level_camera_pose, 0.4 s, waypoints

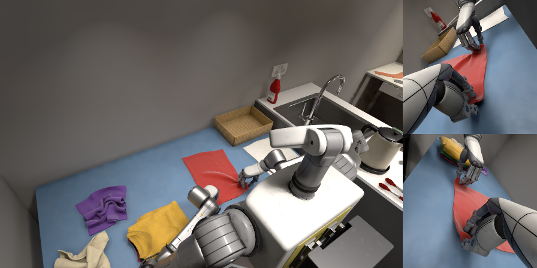R 304 1054 801, -7 100 -1, -100 -7 -6, 14, tips 16 35 135, 25 65 135, 7 65 135, -12 65 131. L 109 1053 681, 3 100 6, -50 7 -86, 13, tips 16 -36 134, 24 -65 135, 6 -65 135, -12 -66 132. Base. Camera 1081, 4 66 75, 100 -5 0
R576763450493600499400493494014t500500500i500500500m500500500r500500500 L527763420503600506450507414013t500500500i500500500m500500500r500500500 B500500500

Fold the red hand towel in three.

R577764450493600499400493494022t499495500i500505500m500505500r500506500 L527764420503600506449507414022t499505500i500495500m500494500r500495500
